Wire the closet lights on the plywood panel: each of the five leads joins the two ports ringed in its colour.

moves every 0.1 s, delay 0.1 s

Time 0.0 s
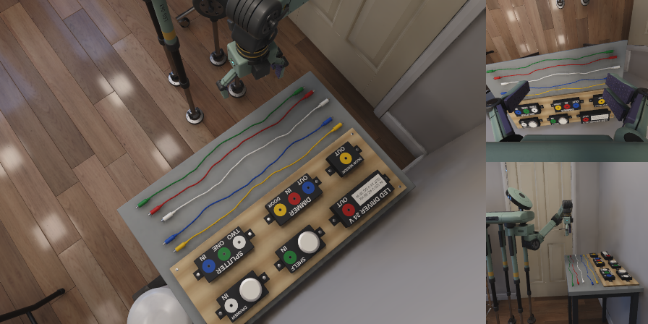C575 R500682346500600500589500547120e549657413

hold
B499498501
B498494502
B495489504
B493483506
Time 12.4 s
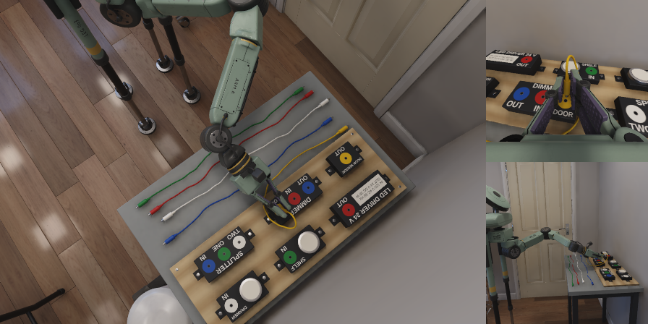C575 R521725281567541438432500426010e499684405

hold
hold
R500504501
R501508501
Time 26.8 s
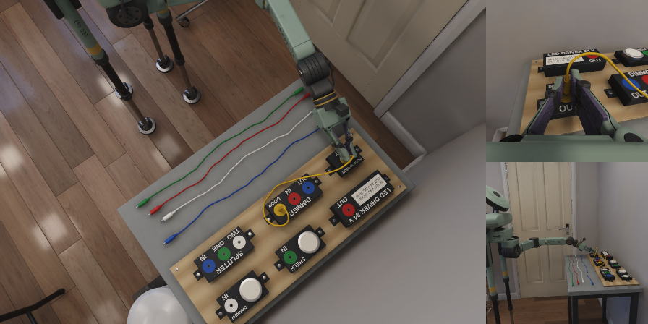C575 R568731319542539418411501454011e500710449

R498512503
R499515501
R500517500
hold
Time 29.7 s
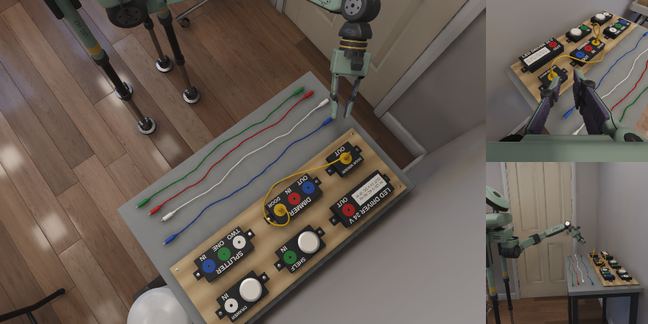C575 R559709341492561421401501511022e501700443

R496511513521528491500
R498517509521527489524
R499522505520526487500
R500524502520525485500
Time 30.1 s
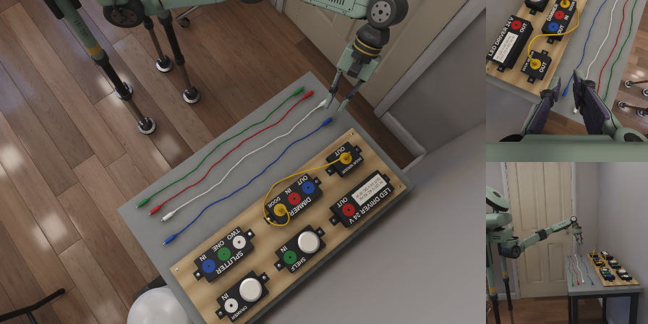C575 R557712348472585455416501554023e501688422

R501527501519521483500
R501529499518517482500
R501531499516510482500
R500530497513504483500
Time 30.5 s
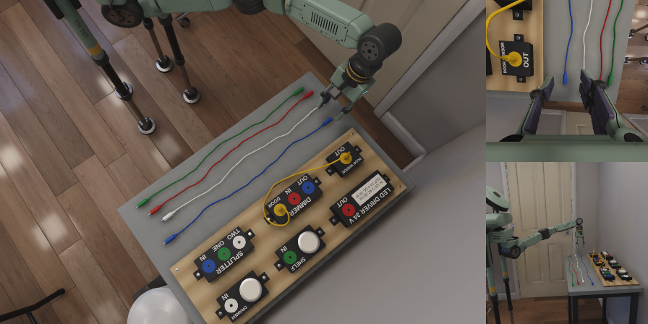C575 R557723348485598487437500578046e500686414

R500526498509500488500
R500520499506500493500
R500512500
R500506500
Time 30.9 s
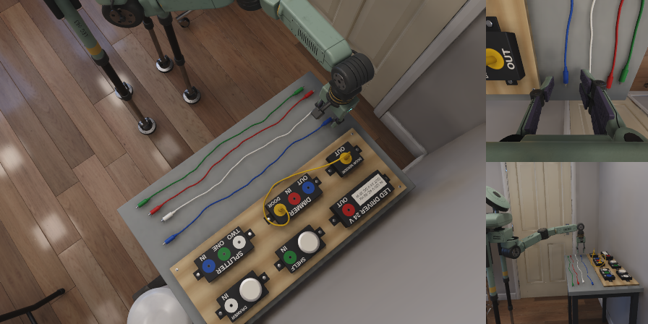C575 R557735348503600503440500580046e501687417

hold
hold
hold
R501505498500499499476
R501509497
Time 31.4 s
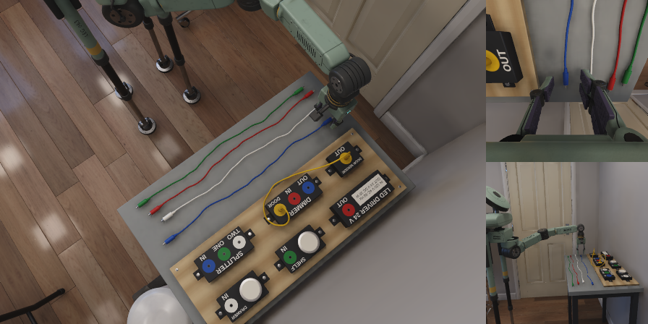C575 R557736348504600503440500580046e501687417

R500513497
R500512499
R500512500
R500510500
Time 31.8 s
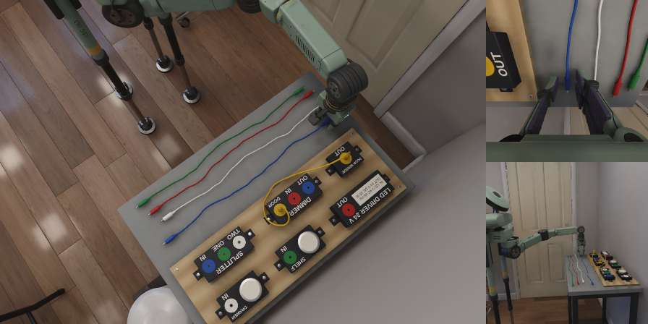C575 R557741347504600503439500579026e502689417

R500508500
hold
R500501500
R500500500500500500478
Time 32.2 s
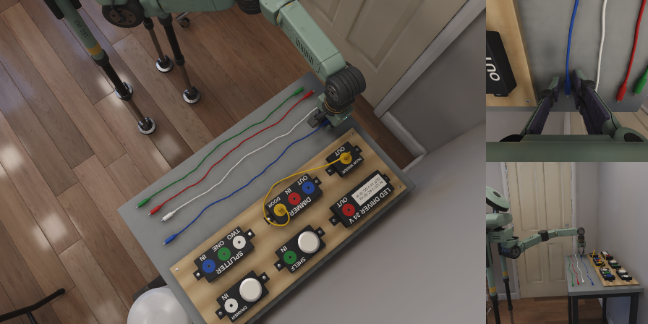C575 R557744347504600503439500579022e502691418

hold
hold
hold
hold
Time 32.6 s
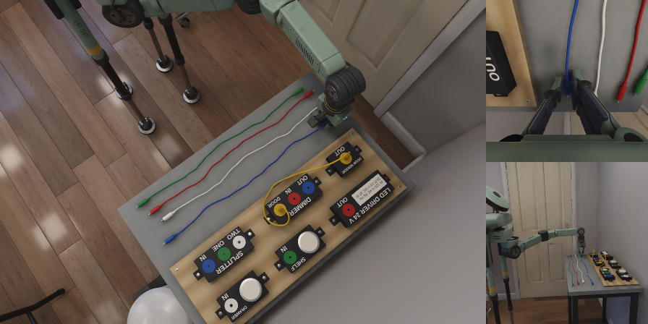C575 R557744347504600503439500579011e502691418

hold
hold
hold
R500489500499499501500
